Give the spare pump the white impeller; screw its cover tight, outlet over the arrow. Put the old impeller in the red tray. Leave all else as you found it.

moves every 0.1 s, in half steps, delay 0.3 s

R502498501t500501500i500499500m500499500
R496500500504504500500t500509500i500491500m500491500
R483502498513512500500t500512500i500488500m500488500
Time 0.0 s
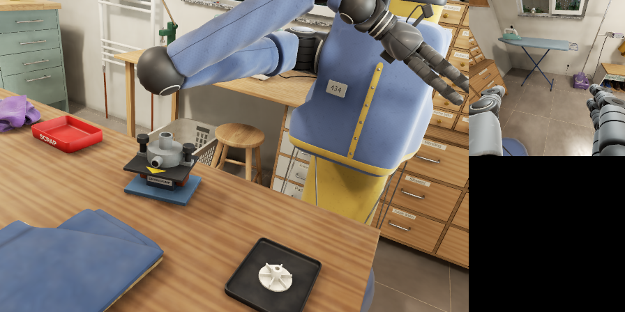C528 R623540443585545474469503405152t500408677i515590678m485590678e461561471

R468504497522520500500t500511499i500489499m500489499
R457506496528526499500t500508499i500490499m500490499
R450508496532530499500t500507500i500489500m500489500
R450508496533532497500t500506500i500488500m500488500
R449508494531534496500t500506500i500488500m500488500
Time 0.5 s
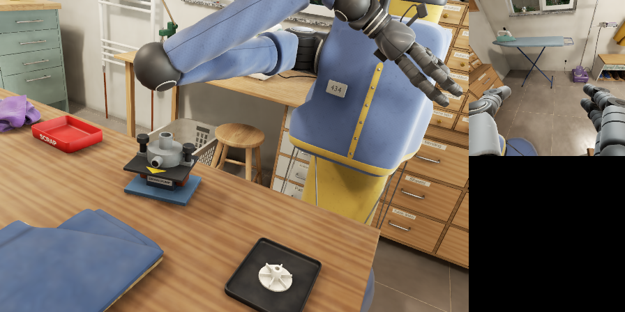C528 R616541442582549470457517411131t500422676i515575678m485575678e457558476

R449508494531536496500t500507500i500488500m500488500
R449508494531536493500t500508500i500488500m500488500
R449508494529536493500t500508500i500488500m500488500
R448508495529536493500t500509500i500488500m500488500e459478557
R448508495527536492500t500509500i500488500m500488500e456456574
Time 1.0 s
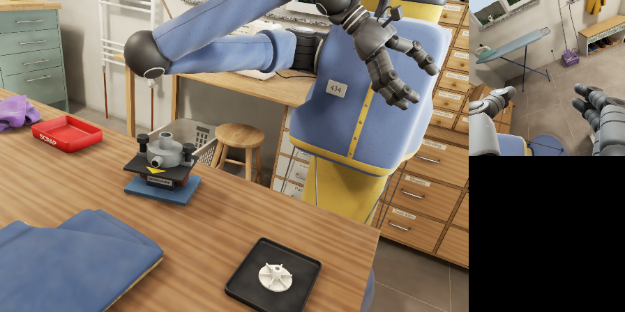C528 R601544440574555461435543437102t500433677i515557678m485557678e449554486

R448508495525536491500t500510500i500488500m500488500e461468570
R449508494525538491500t500510500i500488500m500488500
R449512494526538489500t500510500i500488500m500488500
R449506494523538487500t500512500i500488500m500488500e474488554
R450508496521538486500t500512500i500490500m500490500e465472576
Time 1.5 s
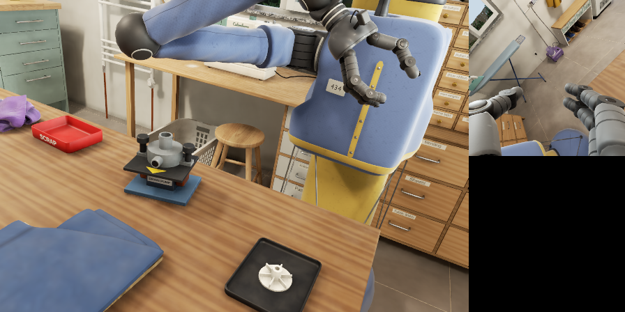C528 R586547439564559452425561475070t500447677i515539678m485539678e440547501

R450508496521538486500t500512500i500495500m500495500e467470575
R448508495519540485500t500512500i500497500m500497500
R449508494517540484500t500512500
R449510494518538482500t500508498i500492498m500492498
R449508494516538482500t500503500i500499500m500499500
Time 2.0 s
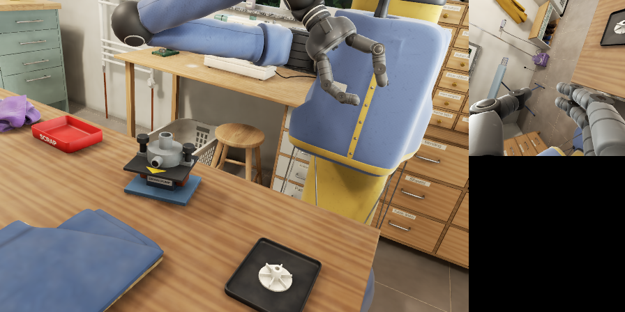C528 R572549437554562443432572514040t500464677i515527678m485527678e433541516

R448508495515540481500t500506498i500495499m500495499e481492562
R448508495515540481500t500501501i500503501m500503501e479476575
R450508496513540480500e480486568
R448508495511540479500
R447510493512538477500
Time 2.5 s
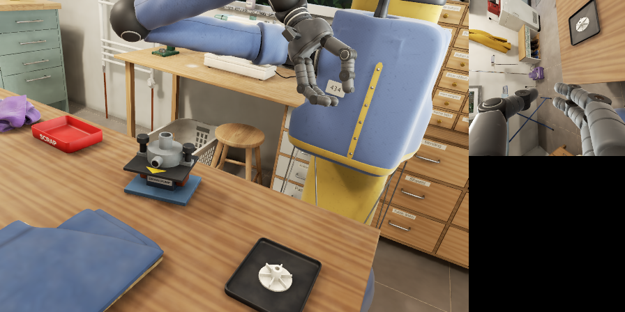C528 R557552435544562434457578545026t500474676i515523677m485523677e429539529

R449510494512538477500
R447510493512538477500
R446510494515538476500
R445512494519538476500e490490549
R445512494522538475500e496470550
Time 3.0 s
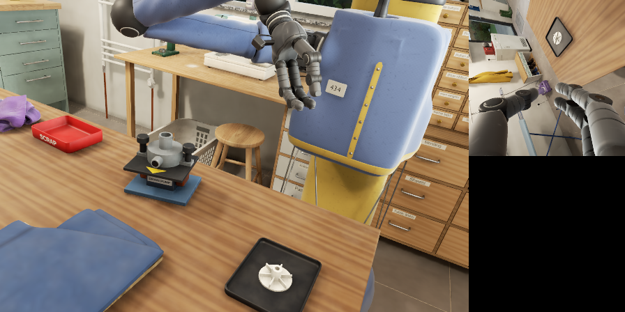C528 R542555434533561428494578563030t500473677i515525678m485525678e426540540

R443512493525538477500e499458545
R444514491529538479500e501454532
R444514491533536481500e508448520
R444516491536536483500e510438515
R444514491537536486500e516426508
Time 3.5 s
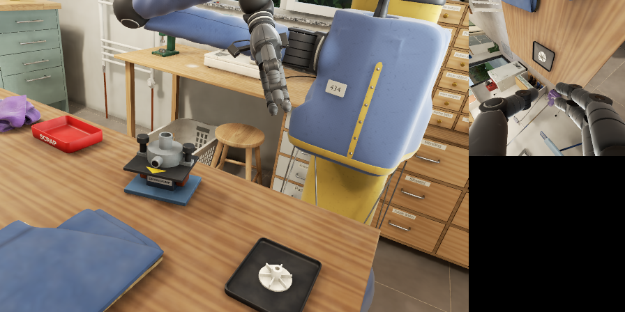C528 R526560432523570432534560573030t500473677i515525678m485525678e425532550

R447514490538536488500e521420500
R448514491539538491500e524420488
R447516490538538493500e530418482
R447516490537540494500e534416477
R447516490538540497500e540412471
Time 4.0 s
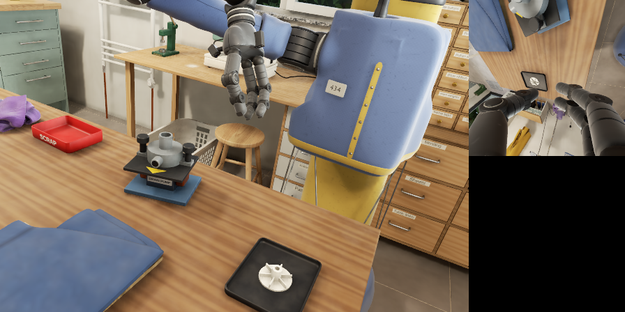C528 R510565430516587452565527571030t500473677i515525678m485525678e430513550

R447516490537542499500e546416461
R447516490535542502500e550416456
R448516491534542504500e557416451
R451514490533542506500e565416446
R459512492526534507500e560430450
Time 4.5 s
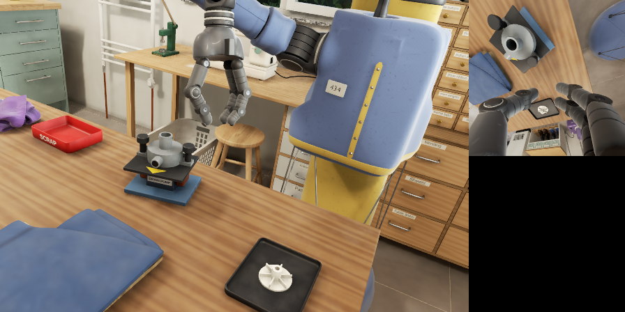C528 R495571428507598480588503548030t500473677i515525678m485525678e441491541

R470508493519524508500e552444462
R483504498511514506500e534466475
Re515486488
hold
hold
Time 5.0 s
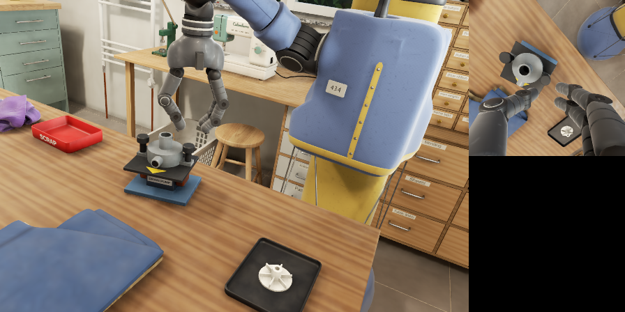C528 R485574426501600500597499523030t500473677i515525678m485525678e455474531

hold
R504498500
hold
R504496500
R506496501
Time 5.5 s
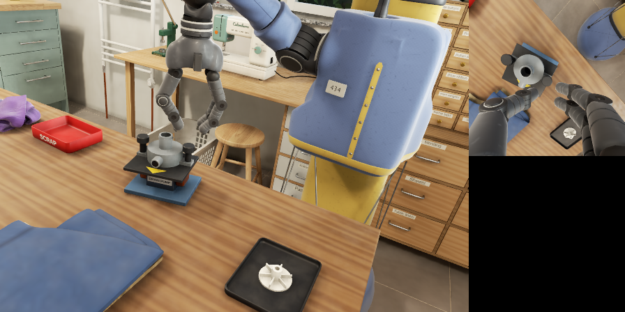C528 R485574426501600500597499522030t500473677i515525678m485525678e455473531

hold
hold
R502498501
R500510504499494502500e505492503
R498522508499486502500e511484506
R497528510500482500500e504492505
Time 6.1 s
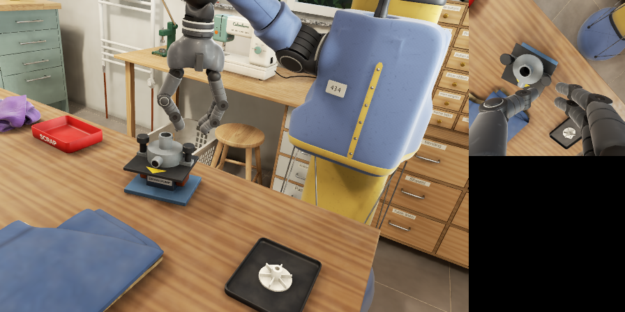C528 R485574426501600500597499522030t500473677i515525678m485525678e455473531

R497532510500482500500
R496534507500486500500
R499532506500492500500
R502530505
R504524502
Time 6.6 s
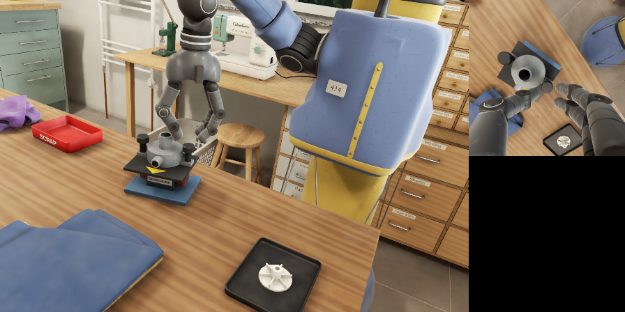C528 R484582428500600500593500536030t500473677i515525678m485525678e456472532

R502512501
R502502501
hold
hold
hold
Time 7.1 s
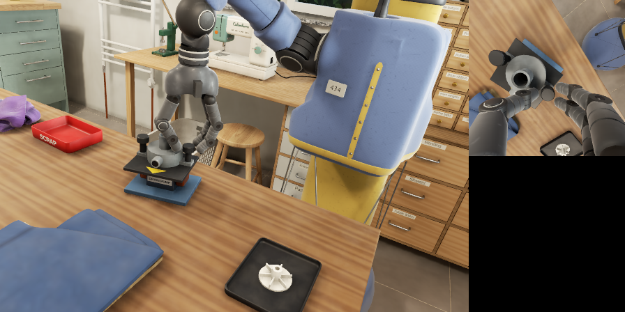C528 R483588429500600500593500537030t500473677i515525678m485525678e454475531

hold
hold
R503496499
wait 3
Rt500505500i500495500m500495500
hold
Rt500505500i500495500m500495500
Rt500505500i500495500m500495500
Rt500505500i500495500m500495500
Rt500500499i500495500m500498500
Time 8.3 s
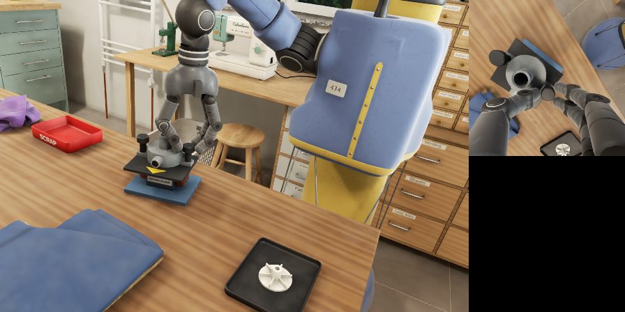C528 R483588428500600500593500537021t500477677i515521678m485521678e454475531

Rt500504498i500498499m500497499
R502498501t500510496i500494497m500493497
Rt500516494i500490496m500489496
Rt500517494i500489496m500488496
Ri500489496
hold
Rm500488495
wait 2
R504496502500484500500
R504496500500464500500
R504496500500436500500e511486497
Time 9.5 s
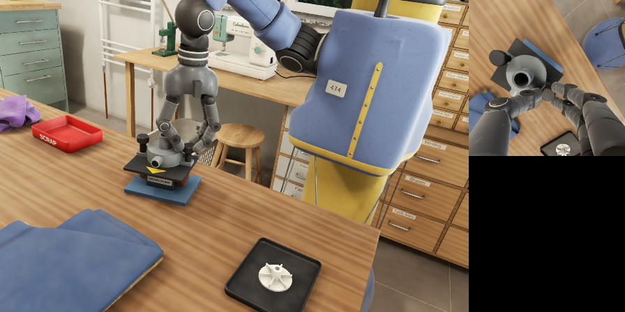C528 R483588428500600500593500537015t500481676i515518678m485518678e454475531

R504496500500414500500
R504496500500402500500e517480498
R504498500500400500500
R504498500500400500500
R504496500500400500500e517482498
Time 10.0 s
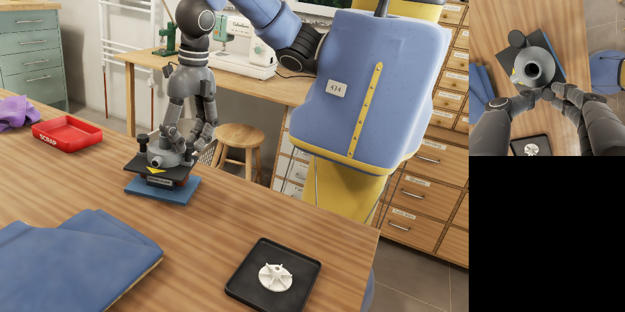C528 R483588428500600500556500583015t500481676i515517678m485518678e457471531

R504498500500406500500e508492497
R504498500500416500500e490512497
R504498502500438500500
R502498501500468500500
hold
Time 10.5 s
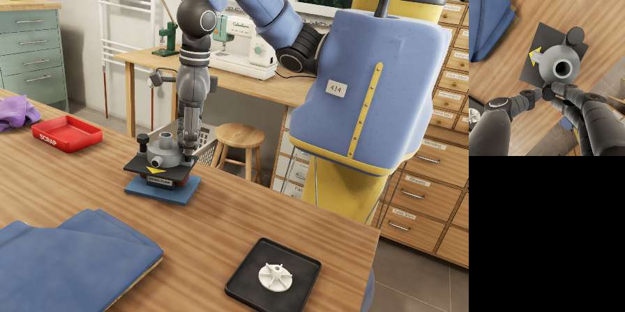C528 R484588428500600499473500596015t500481676i515518678m485518678e459468531

hold
Rt500512495i500491497m500491497
Rt500505498i500497499m500496499
Rt500499500i500501500m500501500
Rt500498500i500502500m500502500
Rt500498500i500503500m500503500
Ri500502500m500502500
R504496500
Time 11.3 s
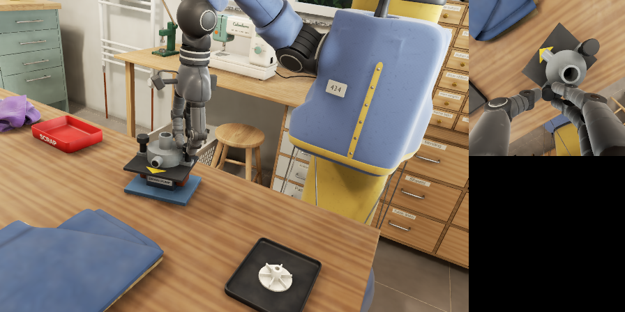C528 R484588428500600499460501592019t500478677i515519678m485520678e459468531

R504480500
R504462500
R504466500
Ri500501500
hold
hold
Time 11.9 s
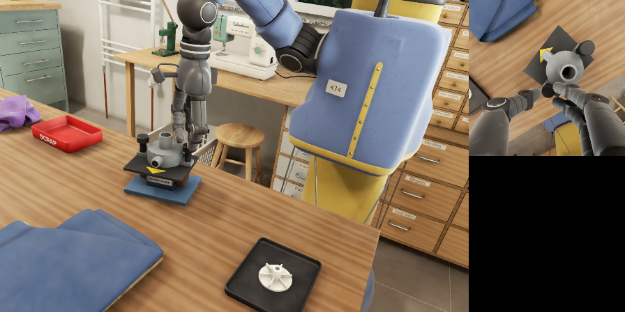C528 R484583428500600499460501592021t500477677i515521678m485522678e460466532

R502498501500540500500t500504500i500497500m500497500
R500496500500582500500t500505500i500495500m500495500
R500498500500598500500t500505500m500495500e482524495
R500498500499600502500t500501500i500499500m500499500
R502496501499600502500t500506498i500495499m500495499
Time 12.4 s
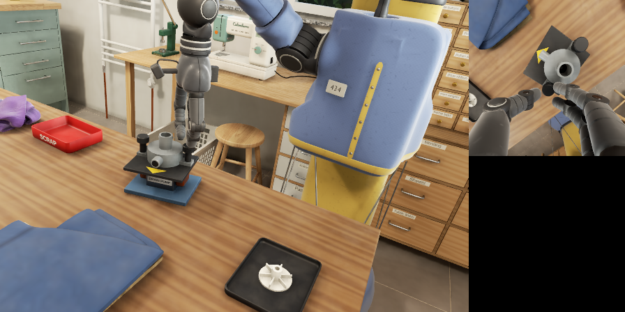C528 R484583428500600499487501599016t500480677i515519678m485519678e458469532

R501496503500600500500t500503499i500498499m500498499e484522496
R501498503500600500500t500507497i500495498m500494498
R501498503502600501500t500498501i500500501m500500501
R501498503499600502500i500501501m500501501e487522495
R502498501499598502500
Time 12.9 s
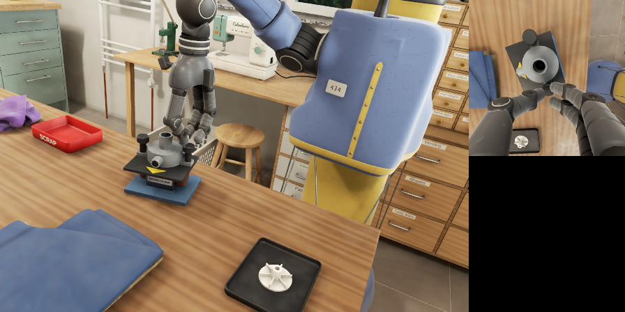C528 R483583428500600500571500571006t500486675i515514677m485514677e455473531

R503496504500600500500e488520498
R503498504500600500500
R504496502499600502500
R504498502500600500500e488520496
R504498502500600500500
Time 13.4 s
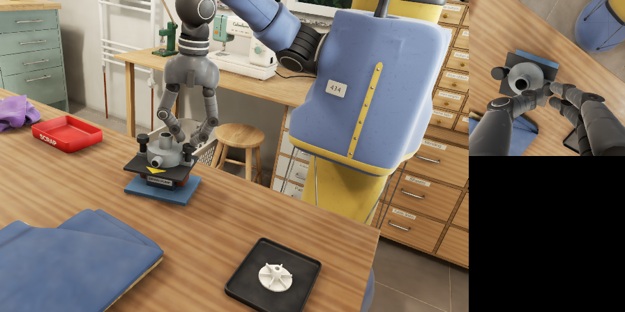C528 R483583429500600500599500487009t500484676i515515678m485515678e451478531

R504498505500596500500
R505498503499594502500e500498500
R505498503499594502500e511482501
R506494501499596502500
R506496501500598500500e492514498
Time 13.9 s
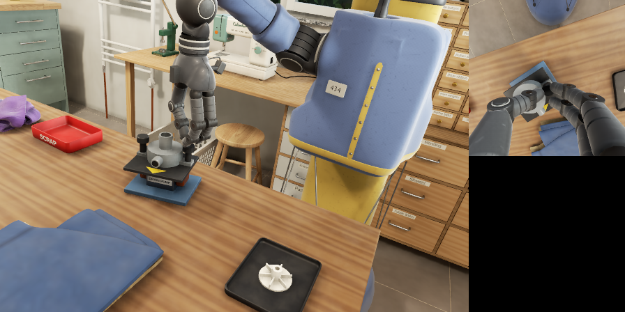C528 R483583429500600500552500414009t500484676i515515678m485515678e449482531

R503498499500598500500
R504498500500596500500e490518497
R504508500500568500500e494510499
R504518502499528502500e498504499
R504516500e498502499
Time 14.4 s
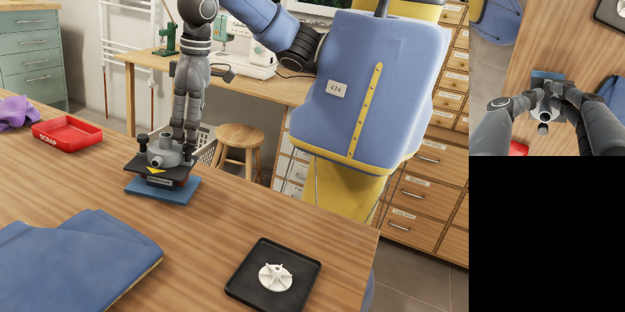C528 R484583429500600501466501406009t500484676i515515678m485515678e449483530

hold
hold
hold
Re501498503
R502502501500494500500e510484503
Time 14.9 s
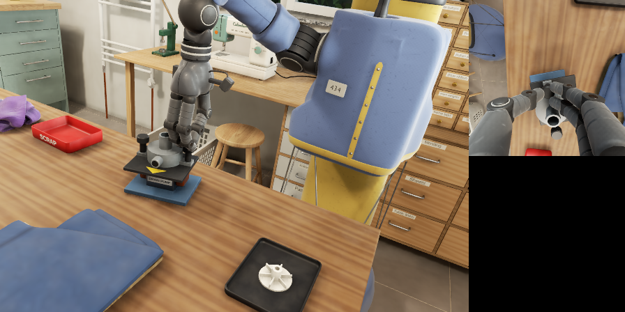C528 R484586429500600500455500411009t500484676i515515678m485515678e449482530

R502502501501462498500e518470505
R501500503501426498500
R501500503500408500500e512482504
R500500500500402500500t500499501
R500500500500402500500e511484501
R500500500500404500500
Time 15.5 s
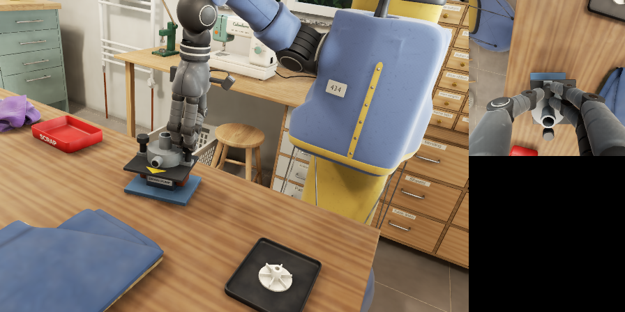C528 R484586429500600500487501401009t500484676i515516678m485515678e453476531

R500500500500406500500
R500500500500404500500i500499500m500501501
R501500498500402500500
R501500498502400501500i500498500
R501500498502400501500e514488496
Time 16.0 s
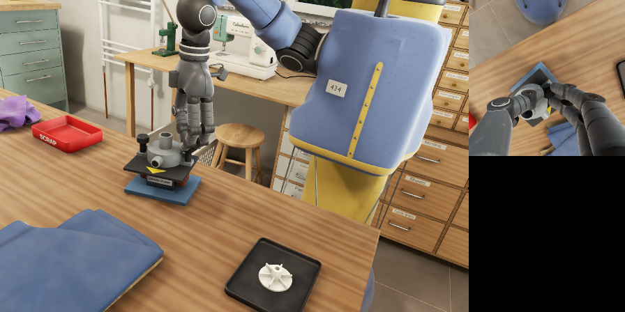C528 R483586429500600500567500426010t500483677i515516678m485515678e456472532

R503500499501398498500t500501500
R503500499501398498500e516482499
R501500498500396500500
R503500499500394500500t500501499i500497499e520478497
R504500500500396500500
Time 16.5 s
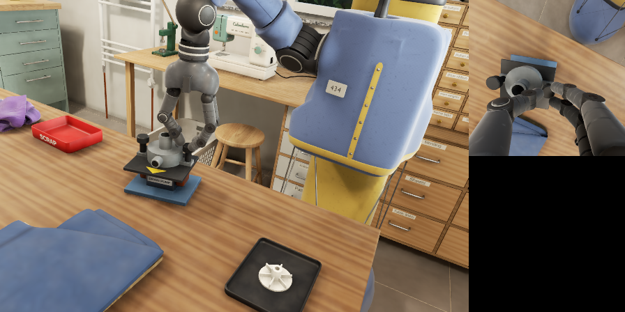C528 R483586428500600500600500498011t500482677i515516679m485515678e458469531

R504500500500396500500i500496499e521478495
R503500499500396500500m500501500
R504500500500394500500
R504500500500394500500e524480497
R504500500500396500500i500496499
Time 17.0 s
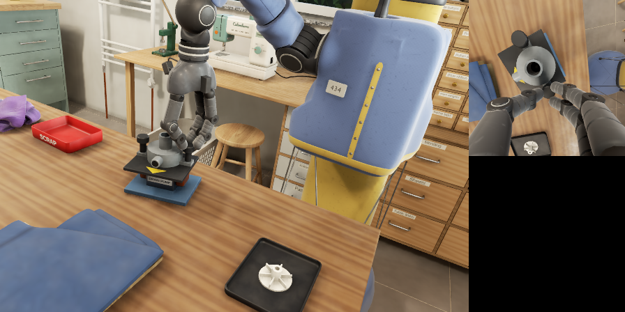C528 R484586428500600500554500584010t500483677i515516678m485515678e465461531

R504500502500396500500e526476498
R504500502500396500500
R504500502500396500500t500502500
R504500502500394500500e526478498
R504500502500394500500i500497499
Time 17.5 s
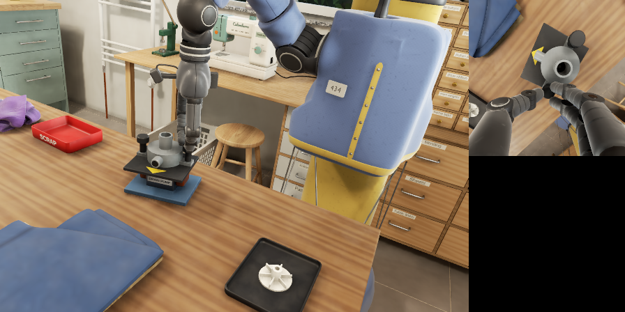C528 R484586428500600500464500593010t500483677i515515678m485515678e472455530

R503500504501398498500
R503500504501400498500m500499500
R502500505501400498500i500499499e507494499
R502500505500400500500t500503499e497502501
R502500505500420500500e484512501
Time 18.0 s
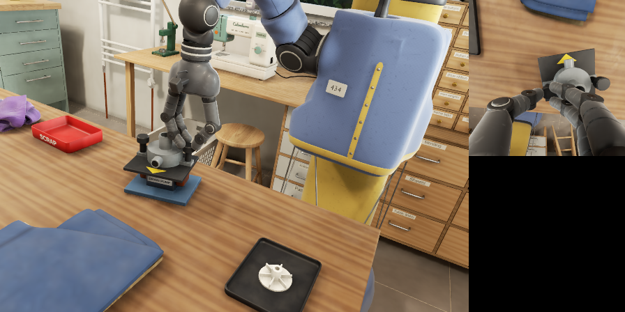C528 R485585428500600500403500526010t500483677i515514678m485516678e480449530

R503500504500448500500i500499499e472522501
R502494501501482498500e464528504
R502482501500510500500t500503499e460532508
R503480499500542500500i500499500e438552506
R504486500500576500500t500500499i500500501e438558501
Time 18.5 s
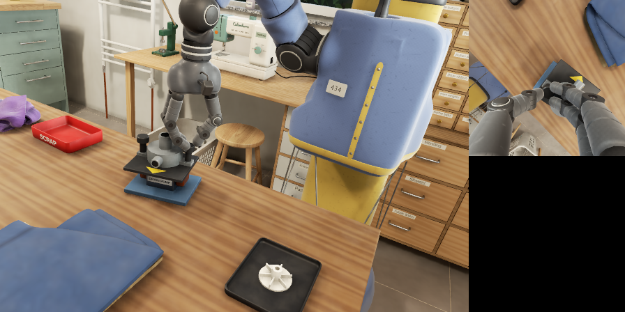C528 R485585429500600500408500460009t500483677i515515678m485515678e476451531

R503496499500596500500t500498500i500501501
R504498497499602502500
R504496497501602503500i500501500
R502496496502602501500e480524492
R501498498500604500500
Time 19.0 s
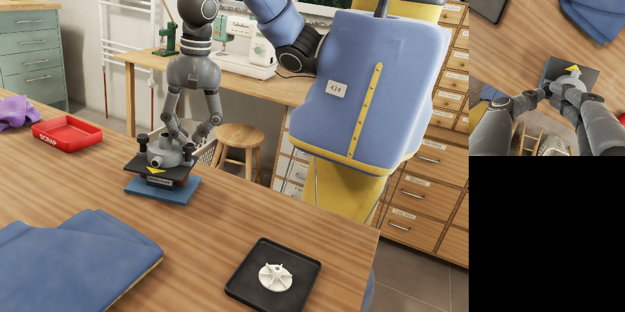C528 R484583429501600499401501517008t500484676i515514678m485515678e464462533

R501498498499602502500e480524496
R500500500499602502500
R503498499499602502500e482524495
R500498500500602500500
R500496500500602500500e482524495
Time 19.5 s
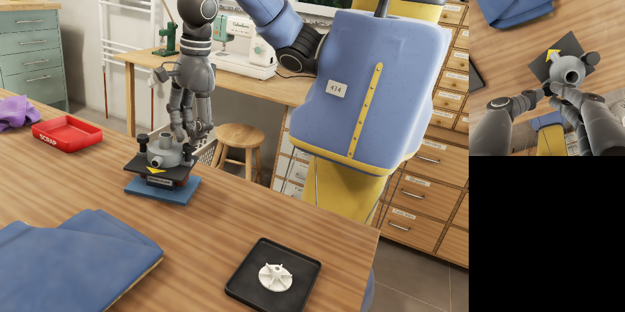C528 R484583428500600500447500585009t500484676i515515678m485515678e460467532

R499498502499604502500
R502496501499602502500e484520496
R501498503500598500500
R501496503500598500500
R501498503500598500500e488522496
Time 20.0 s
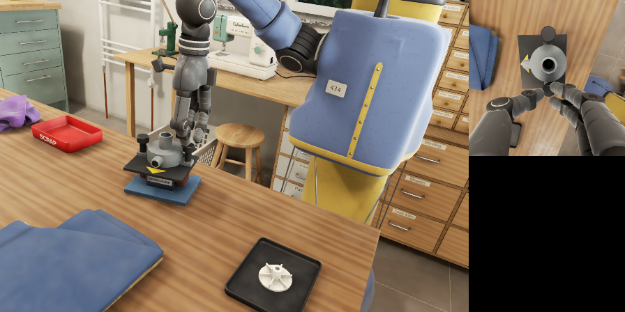C528 R483583428500600500546501589009t500484676i515515678m485515678e455474531

R502498501499598502500
R503498504501598503500
R503498504500598500500e487520495
R503498504500598500500
R505496503499596502500e489516499
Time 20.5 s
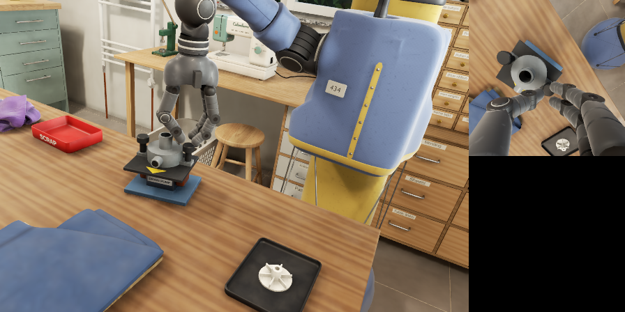C528 R483583428500600500598500519009t500484676i515515678m485515678e451479531

R505498503499594502500
R504498502500592500500e496506500
R504498502500590500500e507488504
R505496503500588500500e505490503
R505496503499592502500
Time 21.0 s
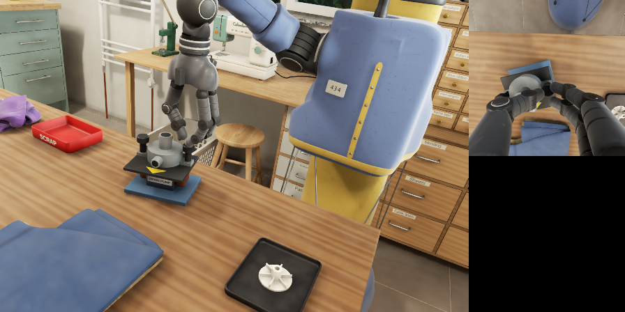C528 R483583429500600500577500436009t500484676i515515678m485515678e449482531

R504496500499594502500e488518498
R504498500500596500500
R506498501500594500500e500500500
R506498501499590502500e510484503
R504496500499560502500
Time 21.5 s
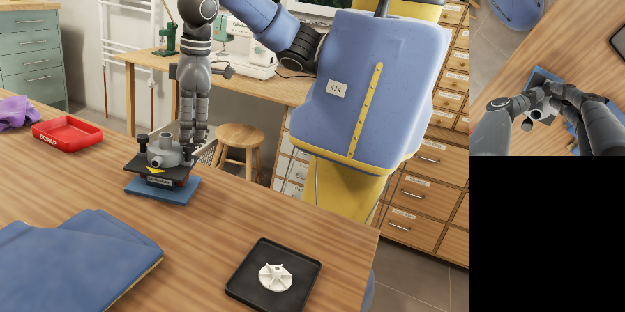C528 R484583429500600500504500400009t500484676i515515678m485515678e449482530

R504496500500526500500
hold
R502498501
hold
hold
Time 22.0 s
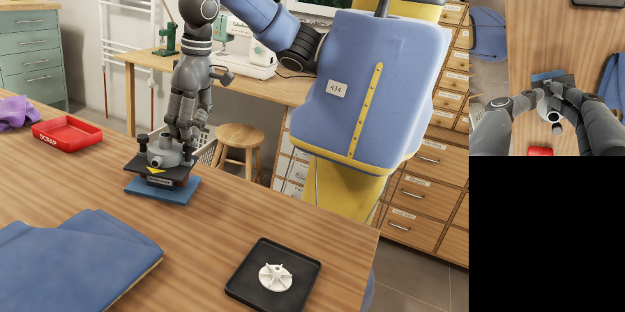C528 R484583429500600501452501412009t500484676i515515678m485515678e450480530

R503508499e502498501
R502518501500494500500e509488500
R502514501500462500500e514476503
R502504501500426500500e514476503
R501502503500408500500t500500501
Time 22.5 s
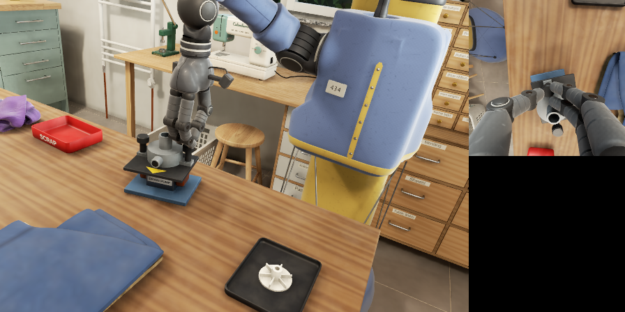C528 R484585429500600501454501411009t500484676i515515678m485515678e451479531

R499502502500404500500e510486503
R500500500500402500500
R500500500500406500500m500501500
R500502500501406498500i500499500
R500500500501404498500
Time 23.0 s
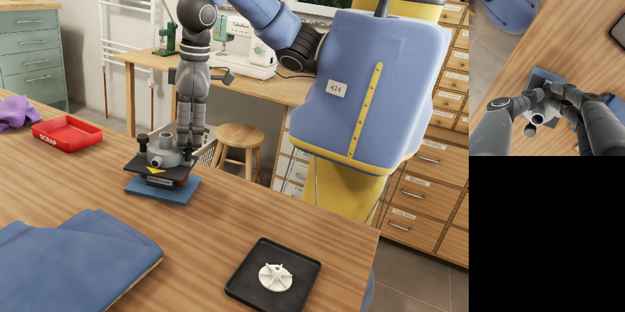C528 R484585429500600500529500404009t500483677i515516678m485515678e455472531

R501500498500404500500
R501500498500402500500t500499500i500498500e514488496
R503500499502400501500
R503500499500400500500m500501501e516482495
R503500499500398500500i500497499
